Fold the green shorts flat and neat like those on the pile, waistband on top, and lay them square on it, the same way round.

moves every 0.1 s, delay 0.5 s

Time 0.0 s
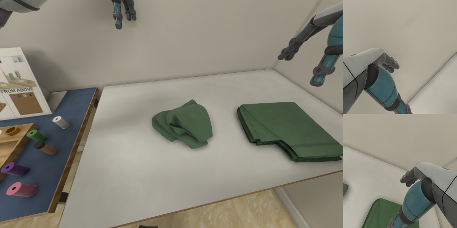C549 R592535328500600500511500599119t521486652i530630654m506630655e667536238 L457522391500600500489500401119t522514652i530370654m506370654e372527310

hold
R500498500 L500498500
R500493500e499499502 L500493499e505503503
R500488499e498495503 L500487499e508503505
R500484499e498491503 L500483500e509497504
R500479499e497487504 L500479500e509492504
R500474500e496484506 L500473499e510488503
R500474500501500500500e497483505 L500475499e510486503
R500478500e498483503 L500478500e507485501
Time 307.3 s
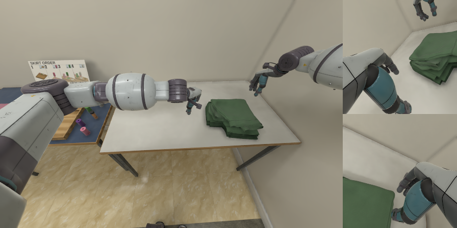C549 R634612398497599485519516597047t522524653i530591655m506591654e656526271 L537618366511598514443518419053t522490653i522388655m509446593e401565328

L532506490500509503500t500498500i500505500e530498508
L532504491500509503500t500498500i500504500e529497508
L531506490500509503500t500495499i500506499m500500499e530498507
L532506491500509502500t500500499i500502500m499500500e530498506
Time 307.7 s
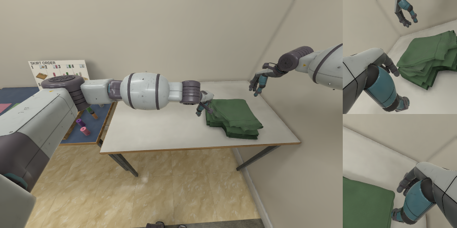C549 R634612398497599485519516597047t522524653i530591655m506591654e656526272 L550620361509599513432515428035t522479653i522400655m509446593e413564333

L532505492500509502500t500497500i500503500m499500500e530497505
L531507493500509503500t500501500i500499500m500500501e531498504
L532507494501509502500i500499500e531498503
L532509493501509502500e531499502
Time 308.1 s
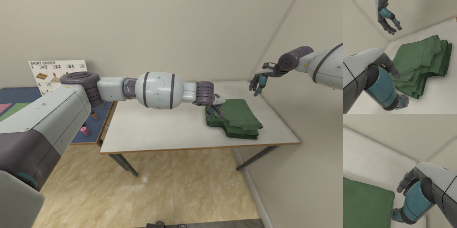C549 R634612398497599485519516597047t522524653i530591655m506591654e656526272 L564622357505599512422511438028t521476653i522408655m509446593e426563337

L531510493500509502500e531500501
L531509494500508502500e531499500
L531510494501508502500e532499498
L531511493501509502500
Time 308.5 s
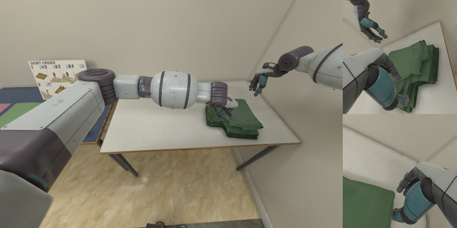C549 R634612398497599485519515597047t522524653i530591655m506591654e656526272 L578625354502599512414508450025t522474653i522410654m508446593e440562339

L531511494501509502500
L530512495501509502500
L528510496500508502500
L523509497500506501500e524509494
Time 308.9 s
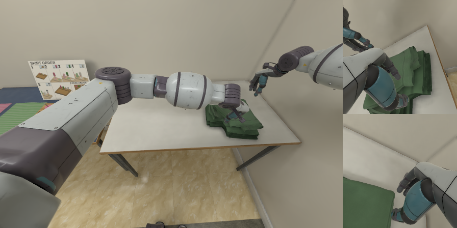C549 R634612398497599485519516597047t522524653i530591655m506591654e656526272 L592629351500599512408505461027t521475653i522409655m508446593e455561339

L516506498501504501500e515514494
L509504499501503500500e509514495
L504501500e503507497
L501501500500500500500e501502499
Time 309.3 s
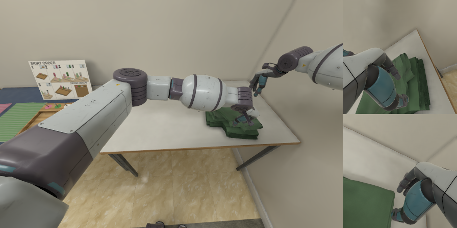C549 R634612398497599485519516597047t522524653i530591655m506591654e656526272 L605635349498599513403501475027t521475653i522409655m508446593e469562337

hold
hold
Le499505499
L502500500500501499500e499511497
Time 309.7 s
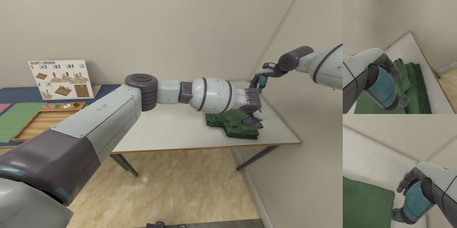C549 R634612398497599485519515597047t522524653i530591655m506591654e656526272 L612637348497599514402500480027t521475653i522409655m508446593e474567335

L504502499e501514496
L505503499500501499500e502513495
L506504498500502499500e503510496
L507504498501502498500
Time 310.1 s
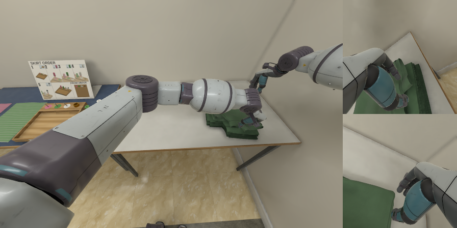C549 R634612398497599485519515597047t522524653i530591655m506591654e656526272 L612637348497599514402500480027t521475653i522409655m508446593e474567334

L506506498501502498500
L506506499500502498500
L504507499500503498500
L503509499501503498500
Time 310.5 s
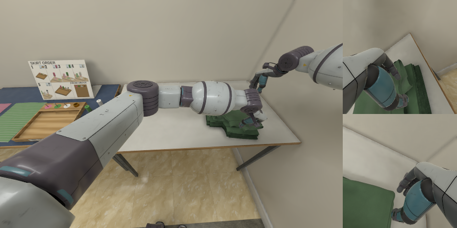C549 R634612398497599485519515597047t522524653i530591655m506591654e656526272 L614638348499599513402501482027t521475653i522409655m508446593e475573333

L502509500
L501509500
L500508500
L500507500
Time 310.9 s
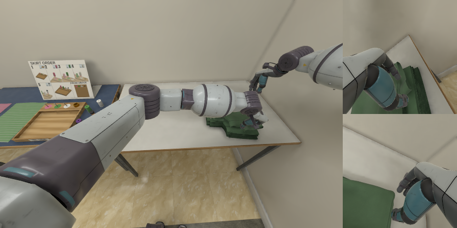C549 R634612398497599485519515597047t522524653i530591655m506591654e656526272 L617640347502599514401504485027t521475653i522409655m508446593e476575331

L500504500
L500503500
hold
Lt500500501
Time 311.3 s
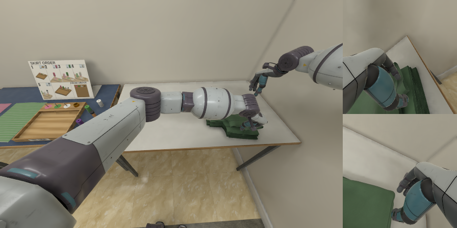C549 R634612398497599485519515597047t522524653i530591655m506591654e656526272 L617644347503599515401505487027t521475653i522409655m508446593e476578330

hold
hold
hold
L501501501t500496500i500503500
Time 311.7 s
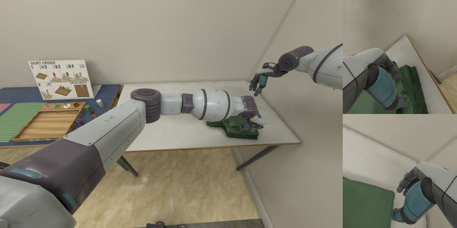C549 R634612398497599485519515597047t522524653i530591655m506591654e656526272 L617645347503599515401505487026t521474653i522409655m508446593e476578330

L503501501t500494500i500504500
L504501501i500505500
L503501501t500494499i500505500
L503501501t500494499i500505500
L504500500t500495500i500505500
L504500500i500505500
L503500500t500497500i500505500
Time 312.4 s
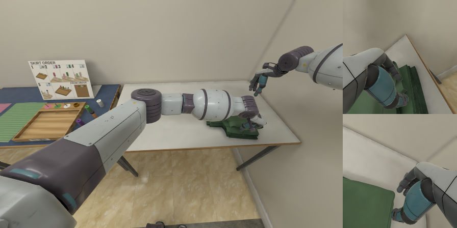C549 R634612398497599485519515597047t522524653i530591655m506591654e656526272 L618645347503599515401505487022t521471654i522412655m508446593e478578330

L503500500t500495500i500505500
L503500500t500495500i500505500
L503500501t500495500i500505500
L503500501t500495500i501505500
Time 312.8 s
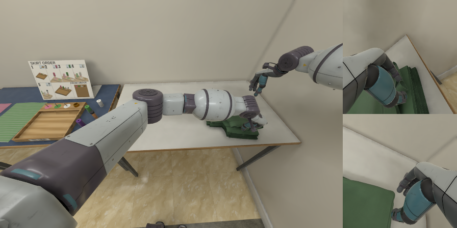C549 R634612398497599485519516597047t522524653i530591655m506591654e656526272 L620645347503599515401505487013t521466653i523418655m508446593e479578330

L503500500t500494500i501506500
L503500500t500494500i501506500
Lt500494500i500506500
Lt500494500i500506500
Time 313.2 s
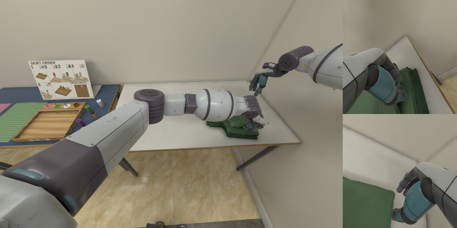C549 R634612398497599485519516597047t522524653i530591655m506591654e656526272 L621645347504599515401505487006t521461654i524424655m508446593e480578329

Lt500493499i501507499
Lt500492499i501507498
Lt501491498i501507498m500500499
Lt502481494i503517494m500500497
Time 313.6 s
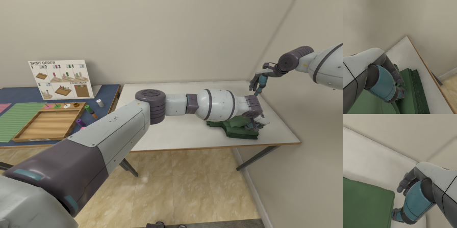C549 R634612398497599485519515597047t522524653i530591655m506591654e656526272 L622645347504599515401505487000t521456654i524430655m508446593e481578329

Lt503473489i505526489m500501496
Lt504470487i506530487m500500496
Lm500500496
Lm500500496
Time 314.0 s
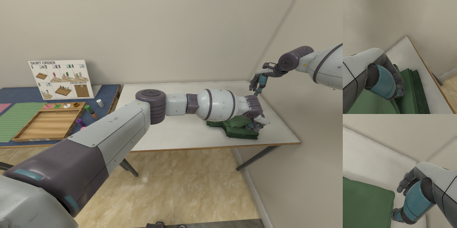C549 R634612398497599485519515597047t522524653i530591655m506591654e656526272 L622645347504599515401506487000t521453655i524432656m508446593e481578329

L500501500m500500496
Lm500500496
Lm500500496
Lm500500496
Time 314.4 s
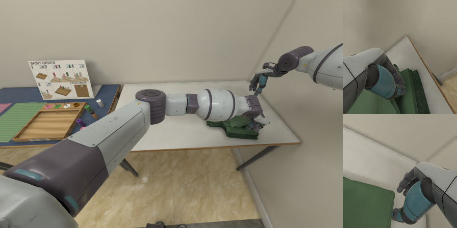C549 R634612398497599485519516597047t522524653i530591655m506591654e656526272 L622645347504599515401506487000t521452654i525433656m509446588e481578329

hold
Lm500499497
hold
Lm500498499
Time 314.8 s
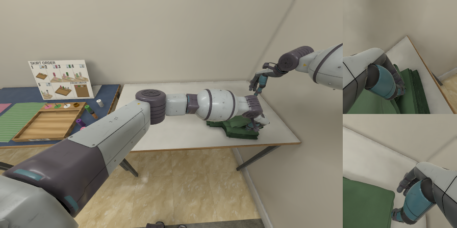C549 R634612398497599485519515597047t522524653i530591655m506591654e656526272 L622645347504599515401506487000t521452654i525433656m509446583e481578329

L499499500
L498498500
L497497500t503470488e497495502
L496498501
L495498501500501500500
L494499500499502500500
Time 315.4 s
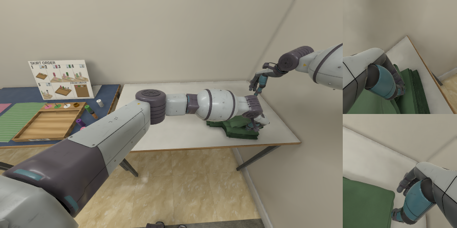C549 R634612398497599485519515597047t522524653i530591655m506591654e656526272 L622645347504599515401506487000t521452654i525433656m509444579e481578329

L495499500
L495499500500501500500
L495499500500502500500
L494499500
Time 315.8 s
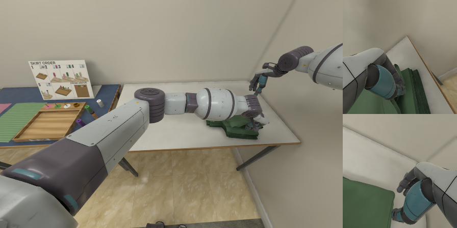C549 R634612398497599485519515597047t522524653i530591655m506591654e656526272 L621644348504599515401506487000t521452654i525433656m509444579e479577330

L494500500500501500500
L494500500500501500500
L494500500
L495500500499501500500
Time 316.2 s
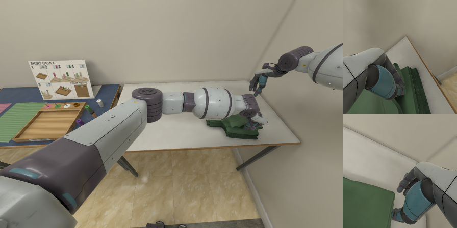C549 R634612398497599485519516597047t522524653i530591655m506591654e656526272 L618644347504599514401506490000t521452654i525433656m509444579e477577331

L495500500
L494500500500501500500
L494500500500502500500
L495500500
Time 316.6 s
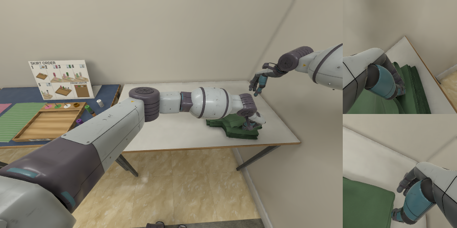C549 R634612398497599485519515597047t522524653i530591655m506591654e656526272 L616644348504599514401506491000t521452654i525433656m509444579e474577331

L496500500
hold
L499500499
hold
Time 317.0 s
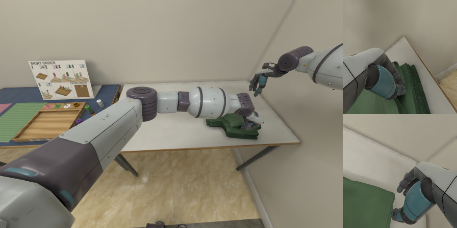C549 R634612398497599485519515597047t522524653i530591655m506591654e656526272 L613644347505599514400506493000t521452654i525433656m509444579e471577332

hold
hold
L499500501
hold
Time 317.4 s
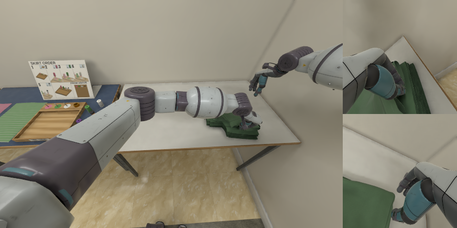C549 R634612398497599485519516597047t522524653i530591655m506591654e656526272 L612644348505599514400506494000t521452654i525433656m509444579e470577332

L497500500500501500500
L496500500
L495500500
L495500500500501500500
L495500500
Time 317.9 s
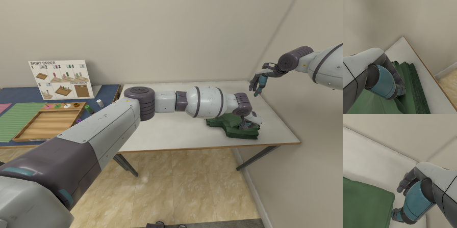C549 R634612398497599485519516597047t522524653i530591655m506591654e656526272 L612644348505599514400506494000t521452654i525433656m509444579e470577332

L495500500500501500500e496496503
L495500500
L495500500500501500500
L494500500
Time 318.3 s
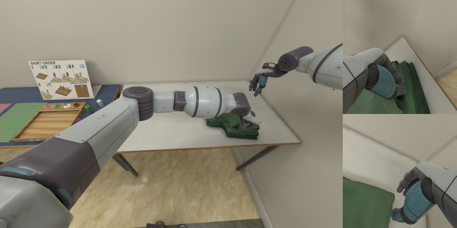C549 R634612398497599485519515597047t522524653i530591655m506591654e656526272 L610644347505599514400506495000t521452654i525433656m509444579e468577332

L494500501500501501500
L494500501
L495500500500501500500
L495501500
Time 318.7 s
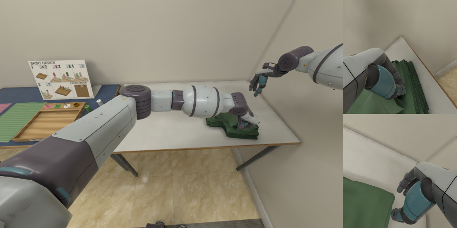C549 R634612398497599485519515597047t522524653i530591655m506591654e656526272 L608644347506599514400506497000t521452654i525433656m509444579e466576333

L495500500500501500500
L495500500
L494500500500501500500
L494500500
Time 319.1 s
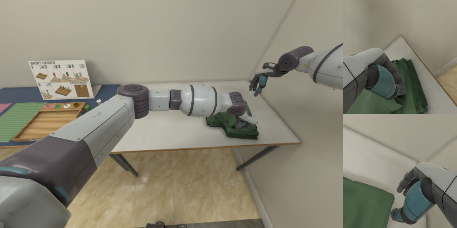C549 R634612398497599485519515597047t522524653i530591655m506591654e656526272 L605644348505599514400506498000t521452654i525433656m509444579e463576334

L495500500500501500500
L496500500
L496500500499501500500
L497500500
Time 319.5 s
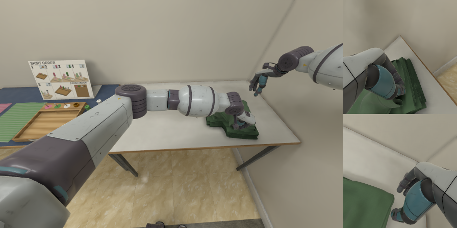C549 R634612398497599485519516597047t522524653i530591655m506591654e656526272 L603644348506599514400506499000t521452654i525433656m509444579e461576334

L498500500500501500500
hold
hold
hold
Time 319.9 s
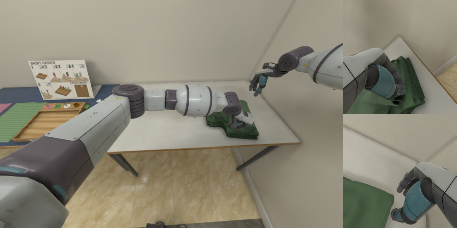C549 R634612398497599485519516597047t522524653i530591655m506591654e656526272 L601644348506599514400506501000t521452654i525433656m509444579e459576334

R499501498499500500500t500504500i500495500m500497501
R497502495t500508500i500491500m500494501
R494504492498501502500t500510500i500489500m500491500
R493506488496502503500t500511500m500489500
R492509485495503504500t500509500i500493500m500494500
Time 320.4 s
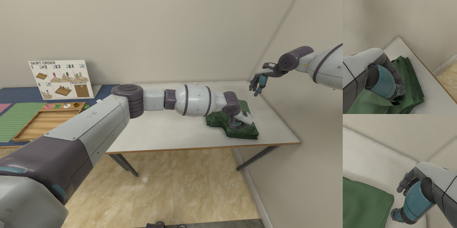C549 R634612398497599485519516597047t522524653i530591655m506591654e656526272 L600644348506599514400506501000t521452654i525433656m509444579e459576334

R490511483495503504500t499504500m500494500
R490512482494503504500t500500499i500498499m500499499e502500496
R491512482494503505500t500505499i500495499m500496499e501500499
R490513484494503505500t500501500i500499500m500498500
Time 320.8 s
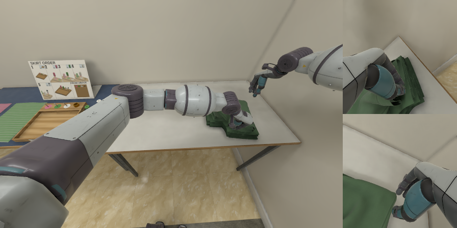C549 R632613394494598481520519596026t522535654i530580655m506582655e656527271 L600644348506599514400506501000t521452654i525433656m509444579e459576334

R491515484494503505500t500502500i500498500m500499500
R492516484494504505500t500508498i500495498m500497499
R492516484494504504500t499500500i500501500m500499500
R492516484494503504500t500498501
